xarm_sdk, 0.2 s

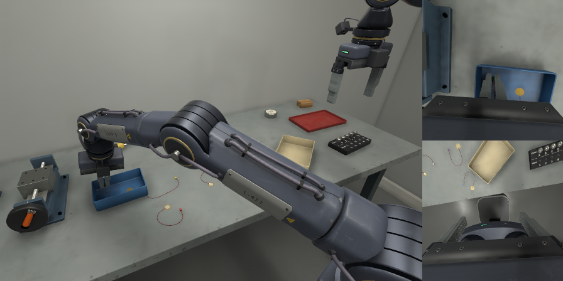R 377 -11 306, 0 0 -100, 0 -100 0, 110. L 584 640 42, 20 17 -96, 11 -98 -15, 5. Camera -35 505 521, 80 -28 -53, -33 -94 -2
right.set_servo_cartesian([377.3, -11.1, 305.8, 179.9, 0.1, 0.0])
right.set_gripper_position(850)
left.set_servo_cartesian([584.3, 640.0, 42.0, -171.3, -12.5, 4.5])
left.set_gripper_position(37)

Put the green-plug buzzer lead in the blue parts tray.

right.set_servo_cartesian([377.2, -11.2, 305.8, 180.0, 0.1, 0.0])
left.set_servo_cartesian([584.9, 641.7, 25.5, -171.3, -12.6, 4.5])
left.set_gripper_position(3)
